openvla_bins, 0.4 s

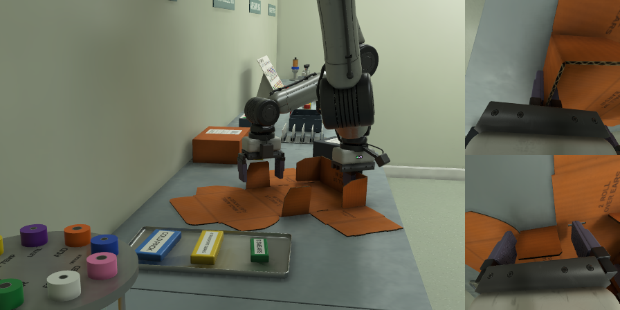R 78 53 1492, 0 97 23, 95 -7 31, 94. L 303 84 1399, -1 97 22, -94 6 -33, 3. Base. Camera 432, 0 -97 -23

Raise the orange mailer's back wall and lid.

132 128 128 128 126 127 255 128 137 130 129 130 128 1 128 128 128
